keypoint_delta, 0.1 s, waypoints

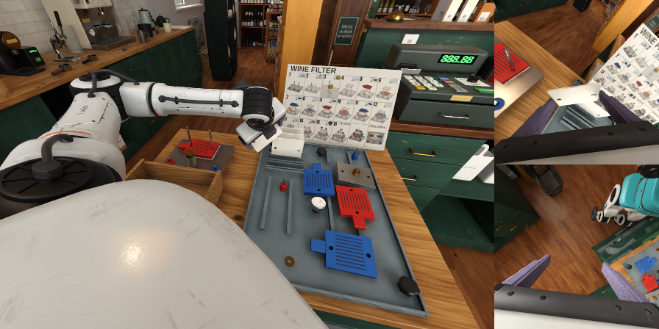R 482 85 -254, 0 100 0, -59 0 81, 128. L 57 368 569, 14 71 69, 78 -51 36, 109. Base. Head 54 41. Camera 504, 0 66 75, 100 0 0

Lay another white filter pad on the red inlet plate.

R500500501 L433490514428484532573518465 B500500500 E496500
